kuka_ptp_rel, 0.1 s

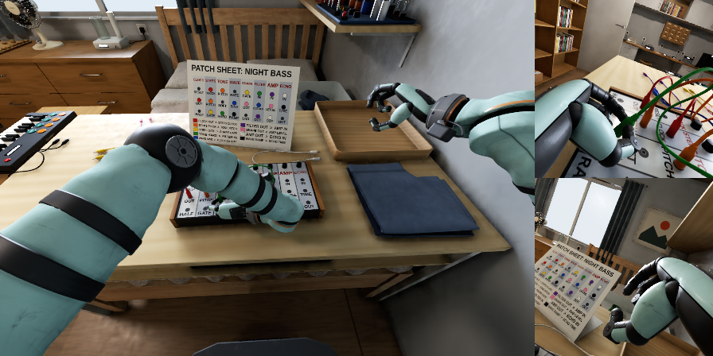R joints 35 70 -1 122 76 -54 62, 545 -240 1097, 44 52 -73, 83 5 55, 13, tips 14 22 91, 14 57 91, 5 37 62. L joints 112 4 -128 80 -140 135 6, 508 112 867, 76 50 -41, 53 -85 -5, 1, tips 15 -29 89, 16 -46 91, 6 -38 53. Torso joints 200. Base. Head -3 38. Camera 173 -6 1319, 67 -4 -74, -5 -100 1

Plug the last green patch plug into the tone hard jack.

R: GRIP(12.9)
L: PTP_REL {A1 0.22, A2 -0.10, A3 0.10, A4 0.18, A5 0.13, A6 0.18, A7 0.00}
L: GRIP(0.0)
